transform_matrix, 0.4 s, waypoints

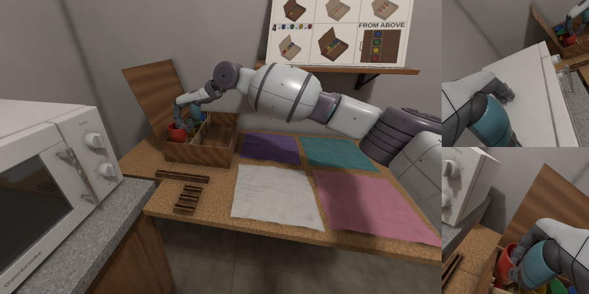R 869 -9 1044, 10 20 -97, 51 83 23, 1, tips 22 51 152, 31 71 154, 6 72 154. L 495 428 1213, 0 0 -100, -100 0 0, 119, tips 21 14 152, 30 -130 154, 6 -130 154. Base. Head -12 31. Camera 247 -18 1329, 84 -17 -52, -20 -98 0
right matrix: -0.852 0.512 0.105 0.869 0.523 0.829 0.200 -0.009 0.016 0.225 -0.974 1.044; gripper: 0.001; thumb: 0.022 0.051 0.152; index: 0.031 0.071 0.154; middle: 0.006 0.072 0.154
left matrix: 0.000 -1.000 0.000 0.495 -1.000 0.000 0.000 0.428 0.000 0.000 -1.000 1.213; gripper: 0.119; thumb: 0.021 0.014 0.152; index: 0.030 -0.130 0.154; middle: 0.006 -0.130 0.154
base: 0.000 0.000 0.000
head: -0.202 0.549

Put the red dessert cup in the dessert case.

right matrix: -0.852 0.512 0.106 0.869 0.523 0.828 0.201 -0.010 0.015 0.227 -0.974 1.033; gripper: 0.000; thumb: 0.024 0.067 0.146; index: 0.030 0.058 0.149; middle: 0.007 0.065 0.150
head: -0.201 0.550
